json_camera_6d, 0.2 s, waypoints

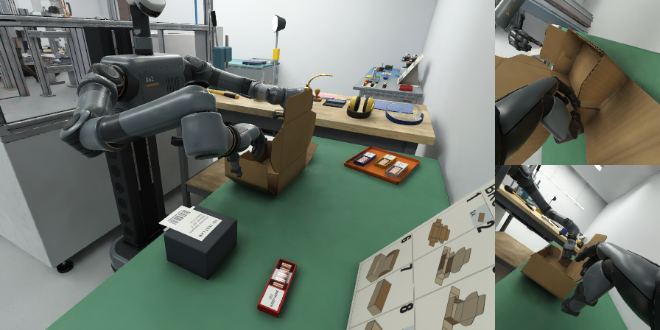R -1 -21 685, 23 58 78, 44 -78 45, 68, tips 16 -2 123, 28 98 125, 6 68 118, -13 49 105. L 173 -40 1012, 36 91 19, 49 -36 79, 0, tips 17 -36 107, 24 -49 109, 6 -45 63, -14 -43 56. Base. Camera 1275, 3 -90 -44
{"right": {"position": [-0.001, -0.021, 0.685], "rotation": [-0.870, -0.235, 0.433, 0.436, -0.777, 0.454], "gripper": 0.068, "thumb": [0.016, -0.002, 0.123], "index": [0.028, 0.098, 0.125], "middle": [0.006, 0.068, 0.118], "ring": [-0.013, 0.049, 0.105]}, "left": {"position": [0.173, -0.040, 1.012], "rotation": [-0.792, 0.192, 0.579, 0.490, -0.364, 0.792], "gripper": 0.000, "thumb": [0.017, -0.036, 0.107], "index": [0.024, -0.049, 0.109], "middle": [0.006, -0.045, 0.063], "ring": [-0.014, -0.043, 0.056]}, "base": [0.000, 0.000, 0.000]}

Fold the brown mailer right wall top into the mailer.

{"right": {"position": [-0.001, -0.020, 0.685], "rotation": [-0.870, -0.236, 0.432, 0.436, -0.777, 0.454], "gripper": 0.096, "thumb": [0.017, -0.011, 0.123], "index": [0.029, 0.105, 0.124], "middle": [0.006, 0.104, 0.125], "ring": [-0.018, 0.101, 0.122]}, "left": {"position": [0.175, -0.036, 1.015], "rotation": [-0.792, 0.185, 0.582, 0.492, -0.371, 0.788], "gripper": 0.000, "thumb": [0.021, -0.055, 0.098], "index": [0.023, -0.030, 0.091], "middle": [0.006, -0.045, 0.063], "ring": [-0.013, -0.043, 0.056]}, "base": [0.000, 0.000, 0.000]}
